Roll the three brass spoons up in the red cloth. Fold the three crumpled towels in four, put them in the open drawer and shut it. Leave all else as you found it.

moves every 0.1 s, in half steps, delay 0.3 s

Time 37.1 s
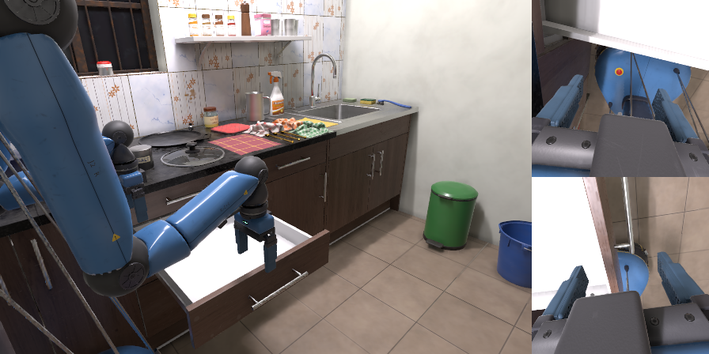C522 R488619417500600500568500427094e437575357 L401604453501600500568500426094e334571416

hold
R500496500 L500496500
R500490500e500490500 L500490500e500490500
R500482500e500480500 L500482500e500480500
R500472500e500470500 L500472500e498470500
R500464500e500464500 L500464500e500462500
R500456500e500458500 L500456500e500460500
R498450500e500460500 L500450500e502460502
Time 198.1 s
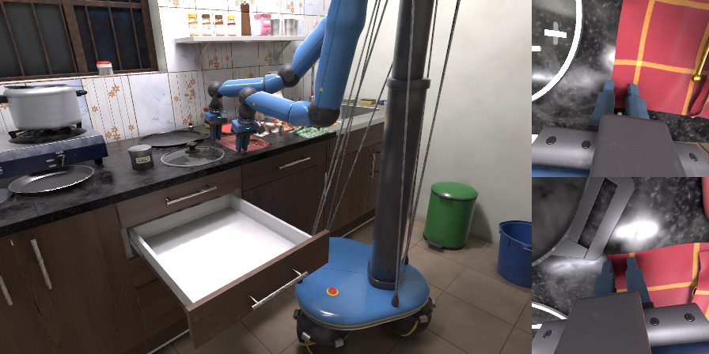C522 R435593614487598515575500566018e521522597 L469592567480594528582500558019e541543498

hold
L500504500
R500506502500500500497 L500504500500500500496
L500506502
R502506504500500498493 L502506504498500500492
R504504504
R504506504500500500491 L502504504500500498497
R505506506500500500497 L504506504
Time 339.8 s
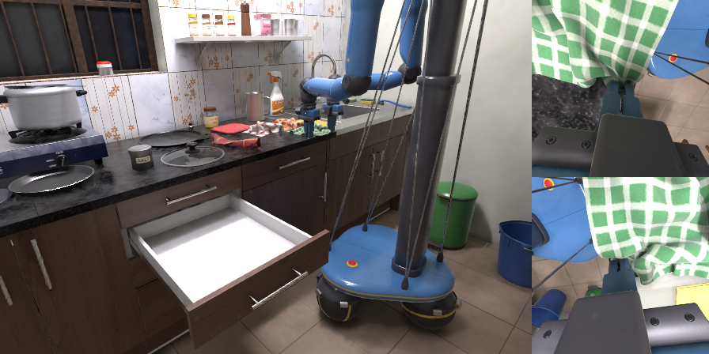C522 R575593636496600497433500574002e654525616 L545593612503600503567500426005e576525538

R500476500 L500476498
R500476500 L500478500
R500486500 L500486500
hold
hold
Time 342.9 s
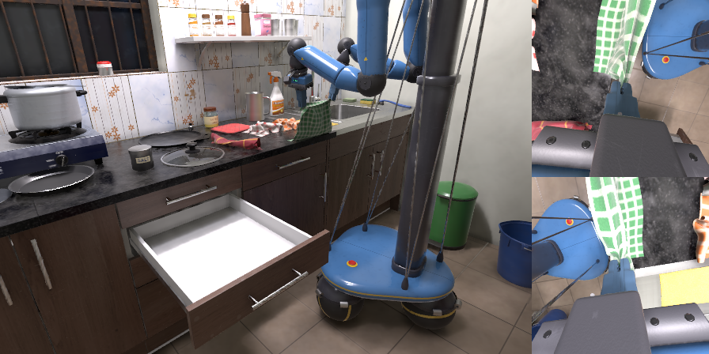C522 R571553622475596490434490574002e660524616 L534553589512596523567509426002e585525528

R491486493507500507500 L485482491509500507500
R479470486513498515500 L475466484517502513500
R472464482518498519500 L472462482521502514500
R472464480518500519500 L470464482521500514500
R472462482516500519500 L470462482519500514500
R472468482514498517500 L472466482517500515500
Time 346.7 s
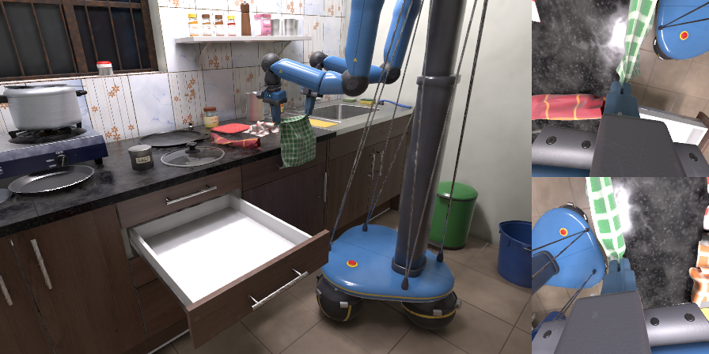C522 R542567613483598494433493574002e632524618 L506567581508598517567507426002e573525536

R471512531495502492500 L469512531494500497500
R467502535494500495500 L465502535494498495500
R465498539494500495500 L465498537494500495500
R465500539494500495500 L465498539494500495500
R465500539495500494500 L465498539494500495500
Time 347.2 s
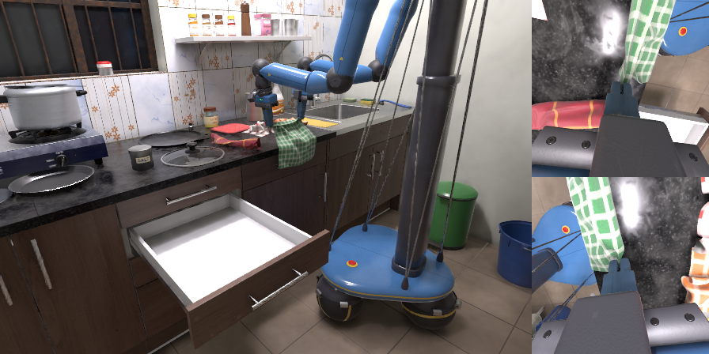C522 R534572621490599489433502574002e621522620 L498572588512599509567499426002e562524543

R469498535495500494500 L467498535495500494500
R482496522 L480498520498500498500
R495498506
R502500500500500500500
L502498498500500500500
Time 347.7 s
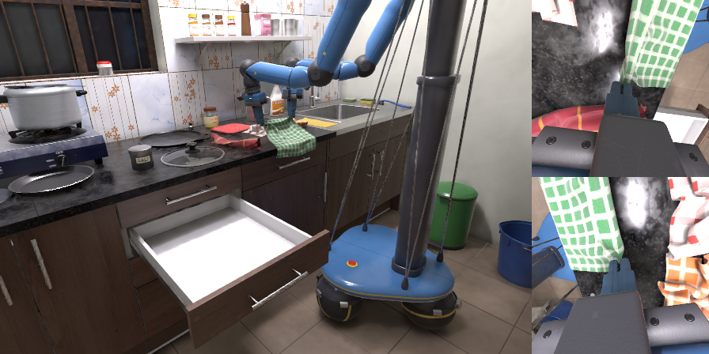C522 R525572631496598483433510574002e607517625 L489572599518598503567490426002e547518553

hold
hold
hold
hold
hold
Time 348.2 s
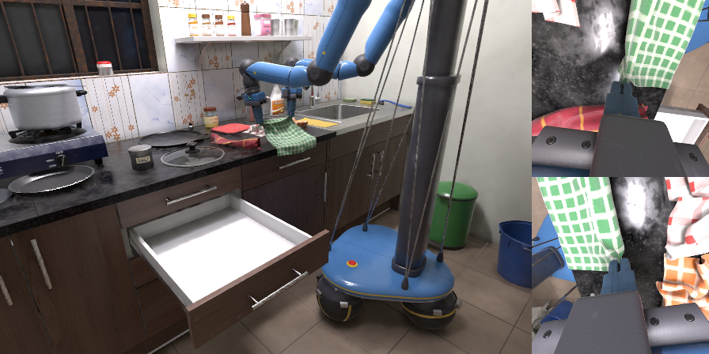C522 R525572632495598483433510574002e606516626 L489572599517598503567491426002e546517554

L500500498
hold
hold
hold
hold
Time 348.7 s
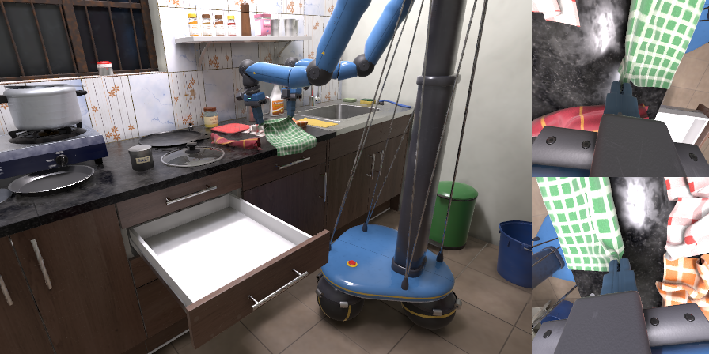C522 R525572632495598483433510574002e606516626 L488572599517598503567491426002e546517554

R489494513 L487494513
R476490526 L474490528
R469488533 L469488535
R469490533 L471490533
R471490533 L471490531
R474490528 L474490528500500500500
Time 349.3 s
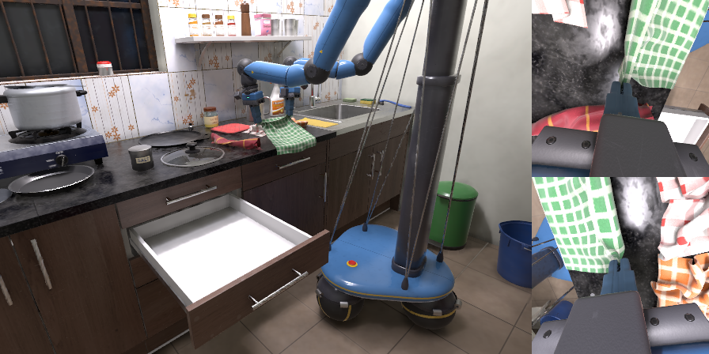C522 R522571634495598483433510574002e603515627 L486571602517598503567491426002e542515557

R485492517 L485492517
hold
hold
hold
hold
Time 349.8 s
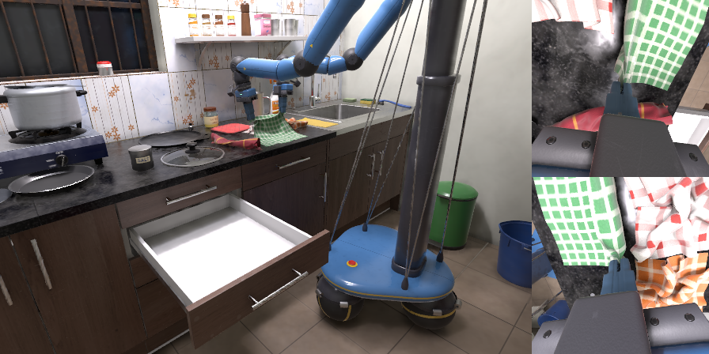C522 R515569642496598483433510574002e595509632 L479569610518598503567490426002e535509563

hold
R507502491506500505500 L505504494505502506500
R516504481513502511500 L515506485511504511500
R522504476513504513500 L518504480515504513500
R522504476513504513500 L518504480513502513500
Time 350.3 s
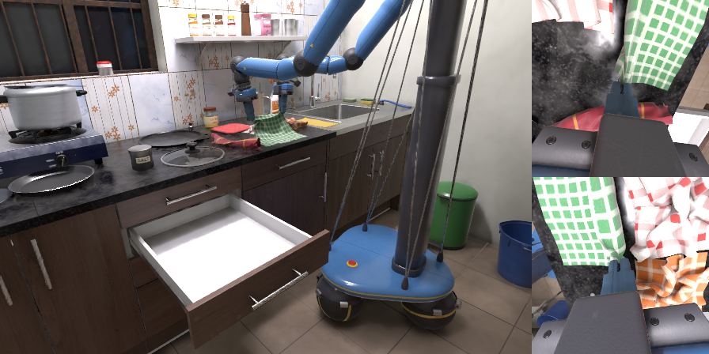C522 R515569642495598483433510574002e595509632 L479568610518598503567490426002e535509563

R520510478513502511500 L518510480511502513500
R518516478513500509500 L518516480511502511500
R518520480515502509500 L516520481511502511500
R518520478515502509500 L516520481511500511500
R520518476513502509500 L518518478511500511500
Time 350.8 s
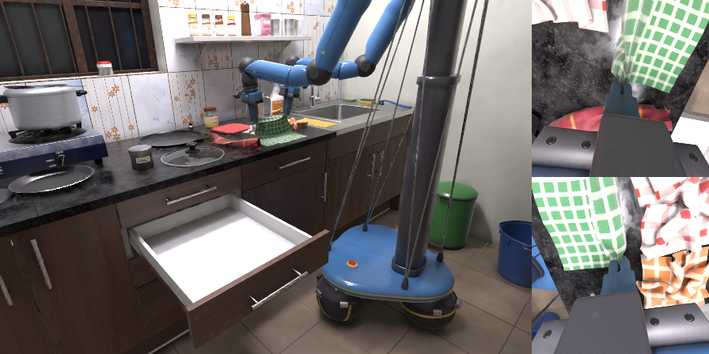C522 R520570636484599496435493576002e608517625 L483570605506599514565507424002e547518554

R522518478513502509500 L520518478511502513500
R520518478513502511500 L520518478511502513500
R518518478513502509500 L518518480511500511500
R518520478511502507500 L514520481509500509500
R516522481508500505500 L513522483507502507500
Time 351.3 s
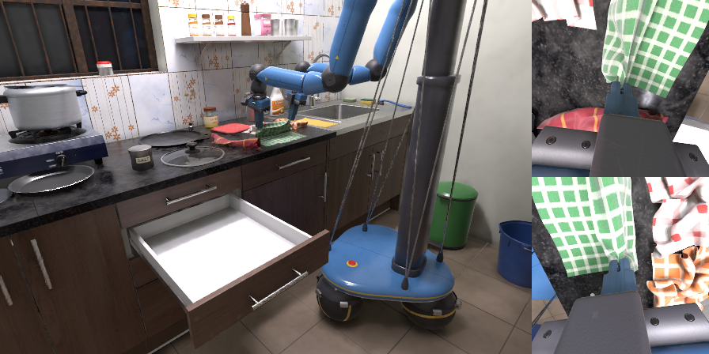C522 R526576630475596510438476575002e622522619 L489576598494596526562523425002e562524543

R516524481508500505500 L515522483507502507500
R516522481508502505500 L515522483507500507500
R516522481508502503500 L514522481507500507500
R515520483506502503500 L515520483505500508500
R509512489 L509512489
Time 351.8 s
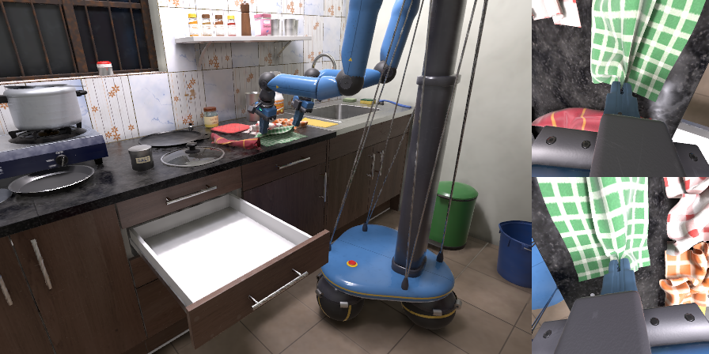C522 R530582625470593519440466573002e628524617 L492582594488594533559533427002e571525538

hold
hold
hold
R500500500
hold
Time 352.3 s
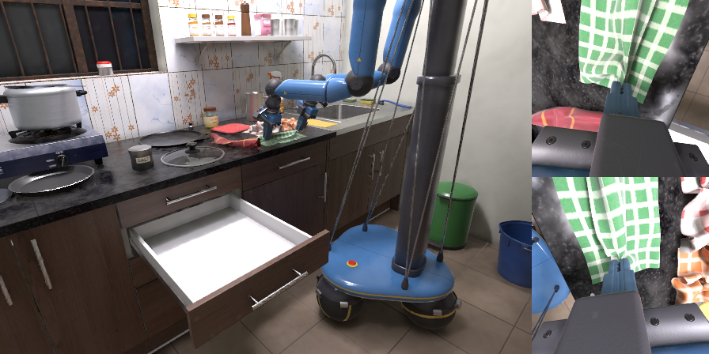C522 R533586621468592523442461572002e631524617 L495586590483592536557539428002e577525534

R502500500502500500500 L502498500
hold
hold
hold
R507504493500502498500 L505506494496486496500
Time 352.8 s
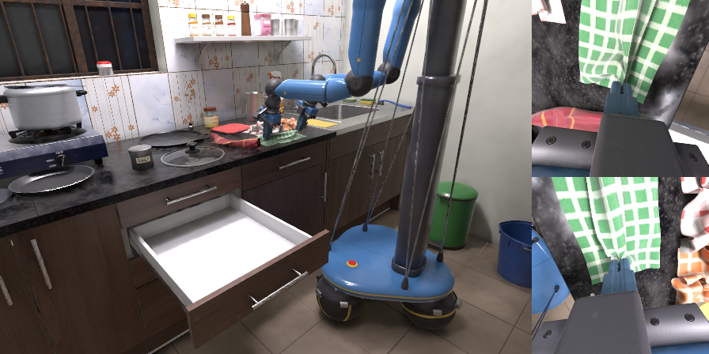C522 R533586621468592524442461572002e631524617 L495586590483592536558538428002e577525534

R515510485497504494500 L513512489492472495500
R521512482497504492500 L515514487490468495500
R519512482497502492500 L513514489490468495500
R511512489 L507512493494480497500
R502512498500500498500 L502510498
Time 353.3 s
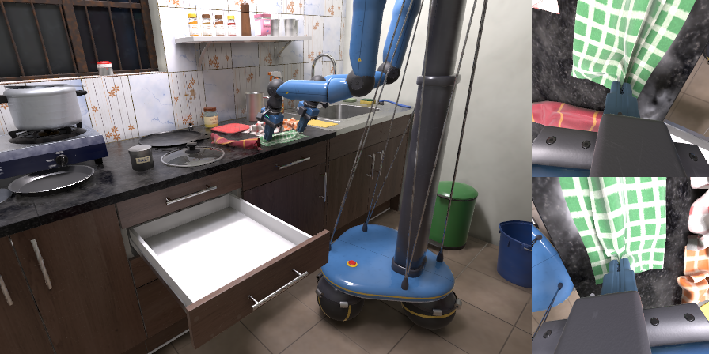C522 R535587619471593524443463573002e631524616 L497588589482594529568534435002e578525534

R500512502 L500510498
R500508502 L500512498
R500504502
R500502500
hold
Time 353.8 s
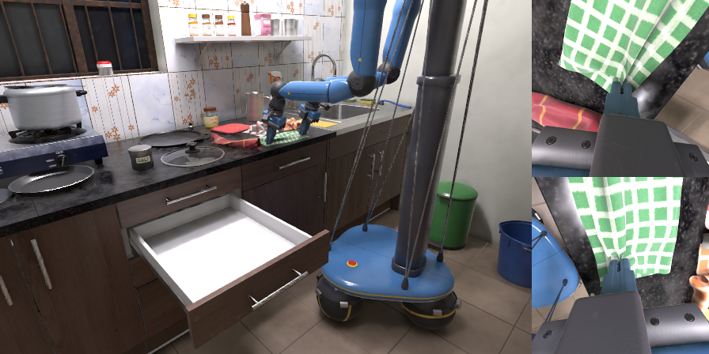C522 R537591617474594523442466574002e631524616 L498591587480595523576530442002e578525533

hold
R500500502500500500521 L498500500500500500522
R500498500
hold
hold
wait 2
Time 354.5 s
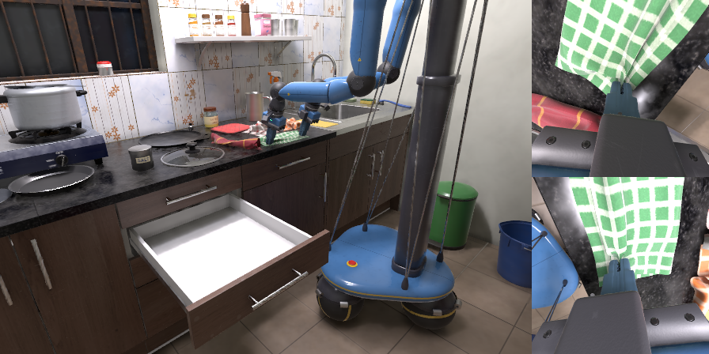C522 R537591617474594523442466574002e631524616 L498591587480595524576530442002e578525534

hold
L502498500
R502500500
L502498498
R502494500 L500494498
R504472500 L500474496
R506450499 L499450494
